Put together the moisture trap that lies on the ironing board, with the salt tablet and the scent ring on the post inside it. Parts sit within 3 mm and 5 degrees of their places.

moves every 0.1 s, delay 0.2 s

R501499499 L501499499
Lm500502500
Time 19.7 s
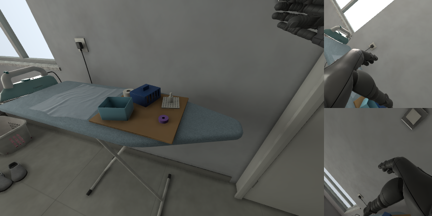C533 R561498318408489538540465585096t515488623i521606624m504606625r487607622l472604602e614586255 L398503281569490571572507431096t515512623i521394624m504394625r487393622l472396602e371586241

Li498500500m500519499r500511501l500502501
Li496500500m500544485r500542494l502524507
Li495500500m501555462r502563467l506554496
Lm502541456r503551448l507561468
Li498500500m502518469l505539455
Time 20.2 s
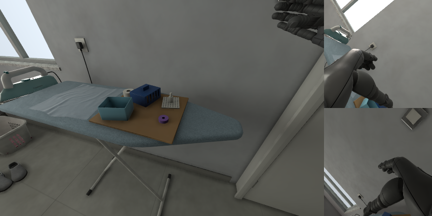C533 R561498318408489538540465585096t515488623i521606624m504606625r487607622l472604602e614586255 L398503281569490571572507431081t515512623i517394624m504439609r488437613l474423609e371586241

Lm501504487l501512464
Lm500501494l500500486
Lm500500495r500499495l501500495
Ll501499497
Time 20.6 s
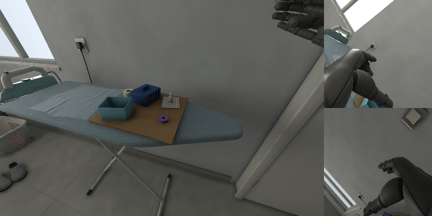C533 R561498318408489538540465585096t515488623i521606624m504606625r487607622l472604602e614586255 L398503281569490571572507431072t515512623i516395624m506456578r490461571l478462563e371586241

Lr500500498l501500498e503499509
Lr500500499l500499499e506498515
L501499499t500498501i500502501l500499499e507498517
L509503505498500501500t500493501i500507501e504499510
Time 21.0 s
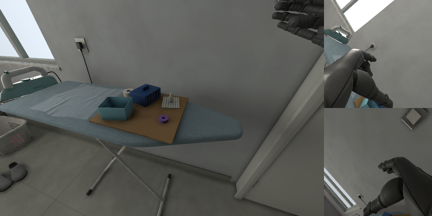C533 R561498318408489538540465585096t515488623i521606624m504606625r487607622l472604602e614586255 L398503281569490571572507431072t515512623i515395624m506456574r490460567l479462560e372586244

L518507511496499503500t500488501i500512501e501500503
L529512519494498504500t500486501i500512500e498499497
L536515524493498505500
L541518528492498506500i500508500
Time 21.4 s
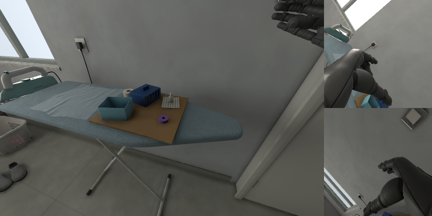C533 R561499319408489538540465585096t515488623i521606624m504606625r487607622l472604602e614586255 L404506285569495573573506432054t515501626i516408626m506456574r490460566l479461560e373586246

L542518529492498507500t500497498i500512500
L542518529491498506500t500492499i500513500e488474489
L541518528492498506500t500489500i500511500e487464487
L536516524493498505500t500489500i500505500e487460485
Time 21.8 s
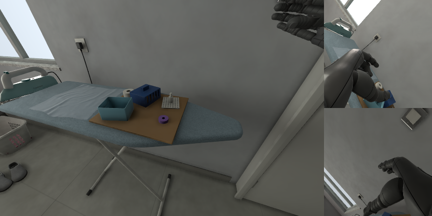C533 R561499319408489538540465585096t515488623i521606624m504606625r487607622l472604602e614586255 L421514297566510574574505433040t515493624i516421625m506456574r490460566l479461560e369579242

L528514520494499504500t500494500i500501500e496469499
R500498498 L524511517494499503500t500494499i500508498m500500499r500500499l500500499e507483524
L527512520494499504500t500501500i500502500m500500501r499500500l500501500
L535515525493498505500t500497500m500500501r499500500e527492556
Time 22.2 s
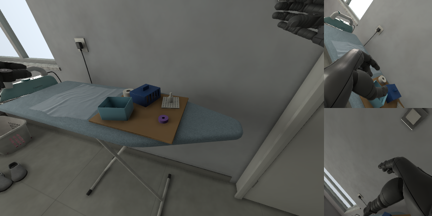C533 R561498318408489538540465585096t515488623i521606624m504606625r487607622l472604602e614586255 L433521306564520574575503434026t515482624i516427625m506456574r490460566l479461559e367567242

L541517528492498506500t501489499i501508499m500500499r500500499l500500499
L544518529491498507500t500499500i499500500m500499500r501500500l500499500
L544519529491498507500t500496500i500503500m500499500
L543519530491498506500t499503501i499495501m500500501r500500501l500500501e537486539
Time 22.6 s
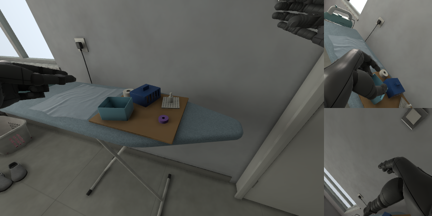C533 R561498318408489538540465585096t515488623i521606624m504606625r487607622l472604602e614586255 L447528317560533573577502436016t516476624i516433625m506456573r490460565l478461559e379565264

L542520530491498506500e535485532
L541519530491497506500e537487530
L543520530491498506500e538485527
L543519530491498506500e538485524
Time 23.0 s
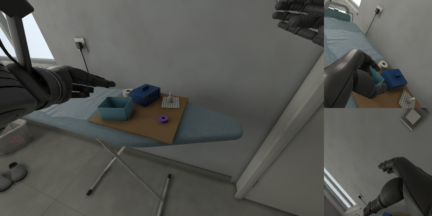C533 R561498318408489538540465585096t515488623i521606624m504606625r487607622l472604602e614586255 L464537329554547570579501438021t515478625i515428626m506456574r490460566l478461560e394560279

L541519530492498506500e540489522
L541520530491498506500
L541519530491498506500
L542519530491498506500
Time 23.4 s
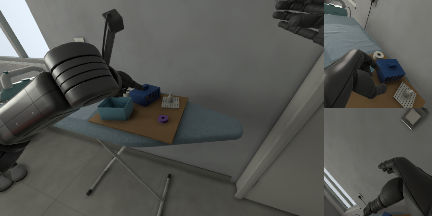C533 R561498318408489538540465585096t515488623i521606624m504606625r487607622l472604602e613585255 L481545341548560565580500440021t515479625i515428626m506456574r490460566l478461560e410555287

L541519530492498506500
L539519529493498505500e548495510
L533518525494498504500e540493506
L523516519496499503500e526491502
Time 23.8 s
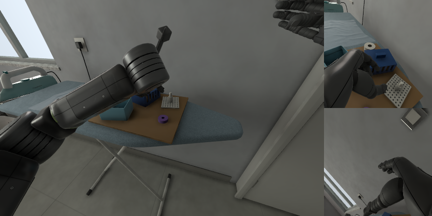C533 R561498318408489538540465585096t515488623i521606624m504606625r487607622l472604602e613585255 L497554353540571558582500443021t515479625i515428626m506456574r490460566l478461560e429553293

L513512512497500501500e515493501
L505505506499500500500
L500501501
hold
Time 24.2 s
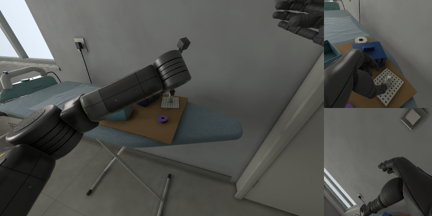C533 R561498318408489538540465585096t515488623i521606624m504606625r487607622l472604602e613585255 L504559359537575555583500444021t515479625i515428626m506456574r490460566l478461560e437550294

hold
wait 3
L498498498
hold
hold
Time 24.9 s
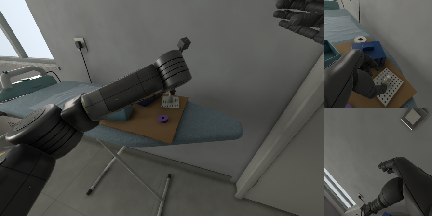C533 R561498318408489538540465585096t515488623i521606624m504606625r487607622l472604602e613585255 L504559359537574555583500444021t515479625i515428626m506456574r490460566l478461560e437550293

hold
L501505503
L504511507t500497500i500503500
L507517510t500494499i500504499m500500499r500500499
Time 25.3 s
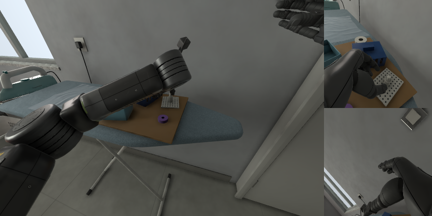C533 R561498318408489538540465585096t515488623i521606624m504606625r487607622l472604602e613585255 L504559359537574555583500444021t515479625i515428626m506456574r490460566l478461560e437550294

L507518511t500496500i500502500m500501500r500500499
L506515510t500495500i500505500m500500501r500499500
L504512508t500496500m500500501r500500501
L502506504t500495500i500505500
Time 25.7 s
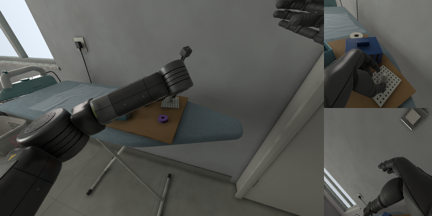C533 R561498318408489538540465585096t515488623i521606624m504606625r487607622l472604602e613585254 L507566363537575555583500444015t515474625i515431625m506457574r490460566l478461560e440554294

Lt500496500i500505500
Lt500496500i500505500
Lt500495500i500506500
Lt500496499i500504499m500500499r500500499
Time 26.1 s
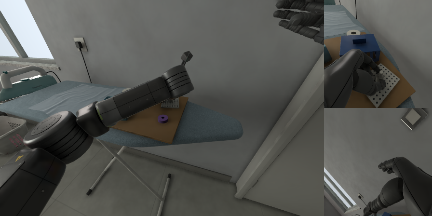C533 R561498318408489538540465585096t515488623i521606624m504606625r487607622l472604602e613585255 L507568365537574555583500444008t515469625i515437626m506457575r490460567l478461560e441555294

Lt500492497i501508497m500500497r500500497l501500498
Lt501488496i502511496
L499496499m500500497r500500497l501499497
L499489499t501488497i502511497m500500497r500500497
L498477499m500500497r500500497l501500498e501486498
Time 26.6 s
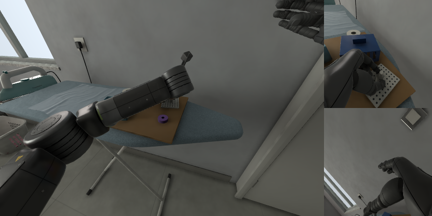C533 R561498318408489538540465585096t515488623i521606624m504606625r487607622l472604602e613585255 L507568365537574555583500444006t515468624i515438625m506456572r490460564l479461558e441555294

L496466498500502500500m500500497r500500497l500500498e501480498
L490461496500506500500e490481497
L482464494500513500500i502512496m500500497r500500497l500500498e474488497
L475472493500518499500e462495496
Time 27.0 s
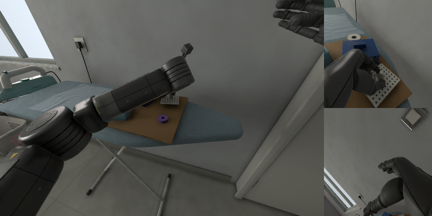C533 R561498318408489538540465585096t515488623i521606624m504606625r487607622l472604602e613585254 L507559364538574555582500442006t515468624i516438626m506456569r490460561l479460555e440549294

L473482493500520499500m500500497r500499497l500499498e457503494
L473490492500520500500
L473495492500520500500m500500497l500499498
L474497492500520500500
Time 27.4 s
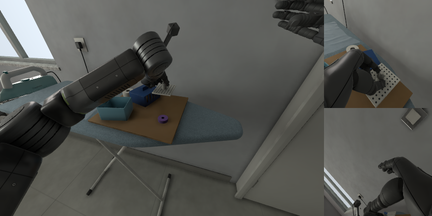C533 R561498318408489538540465585096t515488623i521606624m504606625r487607622l472604602e613586255 L499550362550574544566500425006t515468624i516438626m507456565r490460558l479460553e424549291

L473497492500520500500m500499498r499499499l500499499
L474497492500520500500
L473497493500520499500
L474498493500520499500t502488496i501511496r500498499
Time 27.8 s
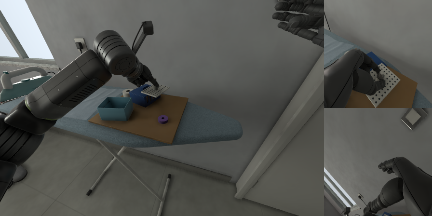C533 R561499318408489538540465585096t515488623i521606624m504606625r487607622l472604602e613586254 L489549358560575529543500410006t515468624i516438625m507456563r490459556l478458551e409554287

L474498493500520500500e476507487
L475497492500520500500
L475496492500520500500
L475498492500520500500
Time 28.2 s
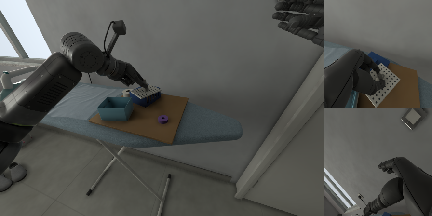C533 R561498318408489538540465585096t515488623i521606624m504606625r487607622l472604602e614586254 L479549355566574511517500402006t515468624i516438625m507455562r490457556l478458551e400557282

L475498493501520500500
L475497493501520500500
L476497493500520500500
L476497492500520500500
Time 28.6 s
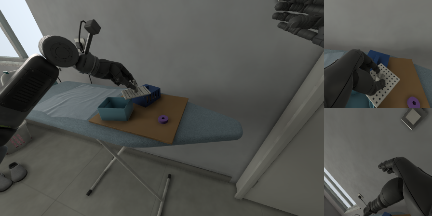C533 R561498318408489538540465585096t515488623i521606624m504606625r487607622l472604602e614586255 L470548352567574494490500400006t516468624i516438625m507455562r490457556l478458551e396560280

L476498492500520500500
L477499492500520500500
L478501493500520500500
L482505493501517500500
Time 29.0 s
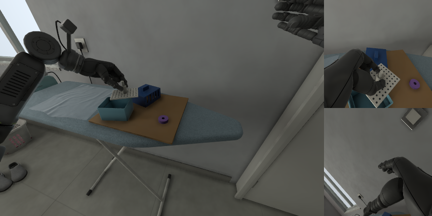C533 R561498318408489538540465585096t515488623i521606624m504606625r487607622l472604602e614586255 L460548349563574476464500407006t516468624i516438625m507455562r490457556l478458551e397559280

L486511495501512500500
L492512496500507501500
hold
hold
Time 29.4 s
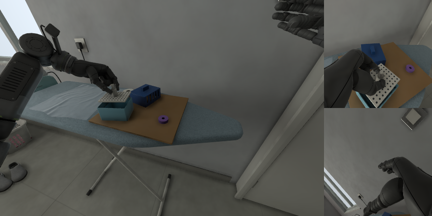C533 R561498318408489538540465585096t515488623i521606624m504606625r487607622l472604602e614586255 L453551346557574464446501416006t516468624i516438625m507455562r490457556l478458551e398560281

L500499499
hold
hold
L500501499501499500500
L499504499
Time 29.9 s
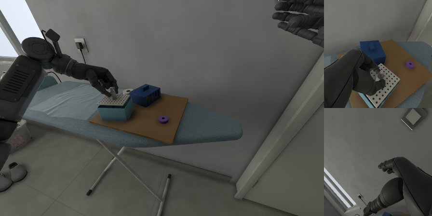C533 R561498318408489538540465585096t515488623i521606624m504606625r487607622l472604602e614586255 L452552346556574463444500417006t516468624i516438625m507455562r490457556l478458551e398560281

L499505499
L499504499
L500504499
L500504498
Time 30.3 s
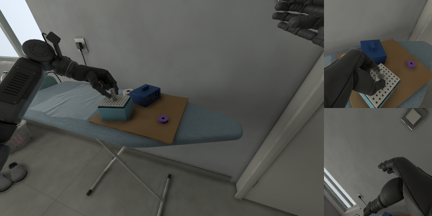C533 R561498318408489538540465585096t515488623i521606624m504606625r487607622l472604602e614586255 L452554346556575464445501416006t516468624i516438625m507455562r490457556l478458551e397561281

L500503498
hold
Lt500490497
hold
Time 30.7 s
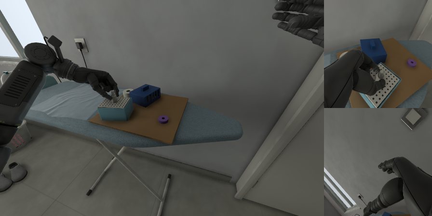C533 R561498318408489538540465585096t515488623i521606624m504606625r487607622l472604602e614586255 L452555346556575464445501416006t516467624i516437625m507455562r490457556l478458551e397563280

hold
L500495499500499500500
L500491499
L500491499
hold
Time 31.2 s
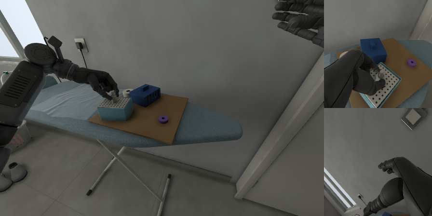C533 R561499318408489538540465585096t515488623i521606624m504606625r487607622l472604602e614586255 L452555346556575464446500416006t516467624i516438625m507455562r490457556l478458551e397562280

hold
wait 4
L501498498
hold
hold
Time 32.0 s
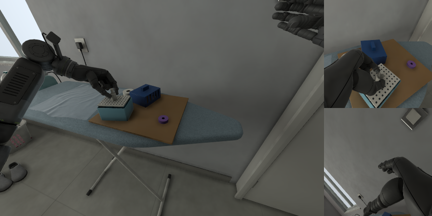C533 R561498318408489538540465585096t515488623i521606624m504606625r487607622l472604602e614586255 L452553346556575464446501416006t515467624i516438625m507455562r490457556l478458551e397561281

L500499499
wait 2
L499499499
L499500499
L499502499e497500497
L500503499
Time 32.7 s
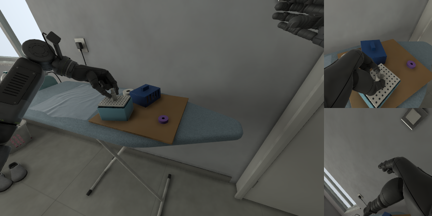C533 R561498318408489538540465585096t515488623i521606624m504606625r487607622l472604602e614586255 L452553346556575464446501416006t515467624i516438625m507455562r490457556l478458551e397561281

L500504498
L501503498
L500502499500499500500
hold
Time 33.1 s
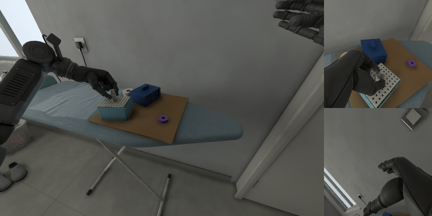C533 R561498318408489538540465585096t515488623i521606624m504606625r487607622l472604602e614585255 L452555346556575464446501416006t515467624i516438625m507455562r490457556l478458551e396561279

hold
hold
L500502498
L500505498
L500506499
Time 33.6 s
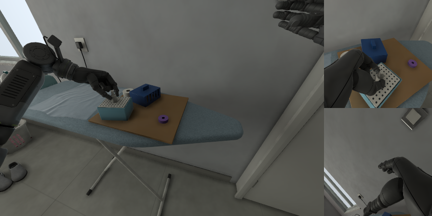C533 R561498318408489538540465585096t515488623i521606624m504606625r487607622l472604602e614585255 L452555346556575465447500415006t515467624i516438625m507455562r490457556l478458551e396562279

L500505499t501492498i501509498
L500503499t500497499i500503499
L500502499t500501500i500499500
Lt500501500i500499500
